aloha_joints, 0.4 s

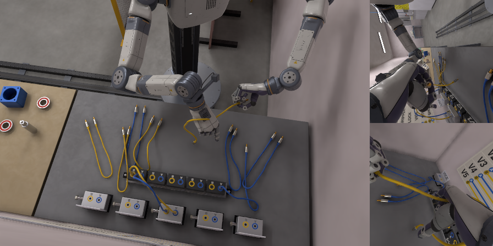R joints 60 33 -40 99 48 -90 26, 625 -170 201, 0 0 -100, 96 28 0, 66, tips 15 -8 124, 15 101 125, 6 43 74, -10 40 66, -21 39 60. L joints 112 20 -132 77 12 53 13, 587 -35 209, 40 -68 -61, 86 51 0, 0, tips 18 -40 104, 20 -49 105, 6 -45 63, -10 -43 56, -22 -41 51. Torso joints 710. Base. Camera 962 -377 1184, -36 12 -92, 34 94 -1
[1.955, 0.351, -2.303, 1.351, 0.215, 0.932, 0.229, 0.00, 0.018, -0.040, 0.104, 0.020, -0.049, 0.105, 0.006, -0.045, 0.063, -0.010, -0.043, 0.056, -0.022, -0.041, 0.051, 1.052, 0.583, -0.702, 1.722, 0.845, -1.571, 0.450, 0.68, 0.015, -0.008, 0.124, 0.015, 0.101, 0.125, 0.006, 0.043, 0.074, -0.010, 0.040, 0.066, -0.021, 0.039, 0.060, 0.710, 0.000, 0.000, 0.000]

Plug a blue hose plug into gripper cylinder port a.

[1.955, 0.356, -2.304, 1.356, 0.214, 0.931, 0.226, 0.00, 0.021, -0.060, 0.091, 0.024, -0.030, 0.091, 0.006, -0.045, 0.063, -0.010, -0.043, 0.056, -0.021, -0.041, 0.052, 1.052, 0.583, -0.702, 1.722, 0.846, -1.572, 0.450, 0.68, 0.016, -0.008, 0.125, 0.015, 0.102, 0.125, 0.007, 0.043, 0.074, -0.010, 0.040, 0.066, -0.021, 0.039, 0.059, 0.710, 0.000, 0.000, 0.000]
